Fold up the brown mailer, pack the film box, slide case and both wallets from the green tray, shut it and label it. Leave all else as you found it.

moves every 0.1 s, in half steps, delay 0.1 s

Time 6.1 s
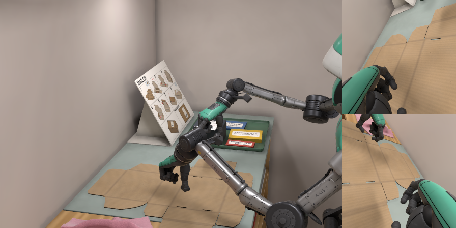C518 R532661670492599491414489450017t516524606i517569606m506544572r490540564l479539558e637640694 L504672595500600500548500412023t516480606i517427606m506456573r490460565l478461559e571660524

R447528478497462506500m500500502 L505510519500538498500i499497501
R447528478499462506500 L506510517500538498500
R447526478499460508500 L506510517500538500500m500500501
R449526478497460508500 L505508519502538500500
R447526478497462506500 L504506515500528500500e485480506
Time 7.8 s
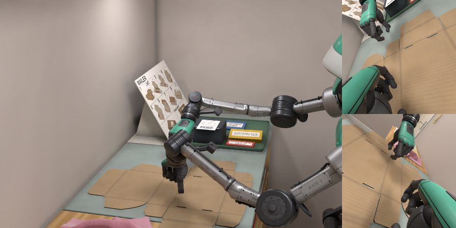C518 R509673660491598482457479412027t516518606i516576608m506543574r490540566l479539560e601636673 L506675601500600500507500400027t516482607i516425607m506456574r490460566l478461559e566653527

R500528498 L500530500
R500552498 L500554500
R500550500 L502554498
R500532500 L502538498
R502520498 L500524500
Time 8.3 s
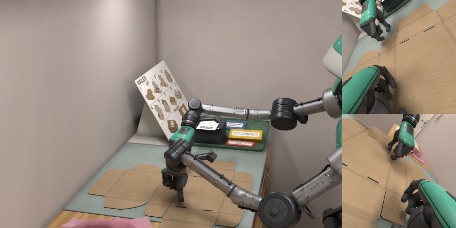C518 R509681660491598482457479412027t516518606i516576608m506543574r490540566l479539560e601638671 L506683601500600499507499400027t516482607i516425607m506456574r490460566l478461559e568656527

R502518498 L500524498
L500526498i500499501
R496508501 Lt501501500
hold
Li500499502
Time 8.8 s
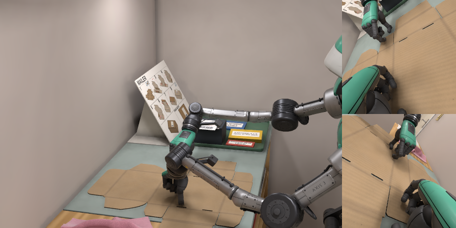C518 R510684660491598482457480412027t516518606i516576608m506543574r490540566l479539560e601639670 L506685601499600500507500400026t516481606i516424606m506456574r490460566l478461559e568656527

L502526500
Rt500500501 L502530500t501502501
L502534500i499499503
hold
L500536498i499498503
L500536498
Lt502502501
R494506499
R492506487t501499501 Li499497503
R487506476
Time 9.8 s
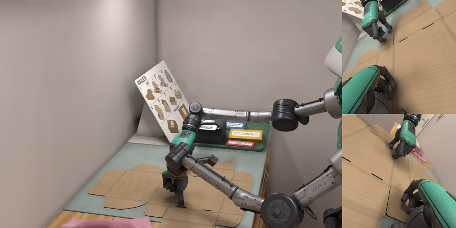C518 R510684660490598482457480412026t516518606i516576608m506543574r490540566l479539560e601639671 L506684601498600500507501400027t516482606i516425607m506456574r490460566l478461559e568656527

R488506474
R490506482 Li499496503
R492504487 Li499496504
R494502489 Li499495504
R494498489t501502499
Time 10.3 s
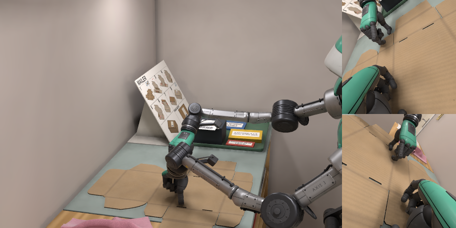C518 R509683656491598482457480412029t516515608i516576608m506543574r490540566l479539560e600639670 L506684601498600500507500400027t516482607i516426607m506456574r490460566l478461559e568656527

R493496491t501503498 Lt502501501
R493492491t501504498 Li498494504
R493490491t501505498
R492490489t501505497 Li498493504
R492488489t502506497
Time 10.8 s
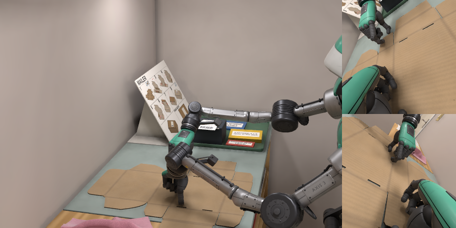C518 R509682656491598482457480412030t515515608i516576608m506543574r490540566l479539560e601639670 L506684601498600500506501400027t516482607i516426607m506456574r490460566l478461559e568656527

R492488487498500500500
R492486485496500501500t502506497 Li498492504
R490482482492500503500t502506497
R489478478490500503500t502506497
R488476474489500505500t502505497 Li498491504
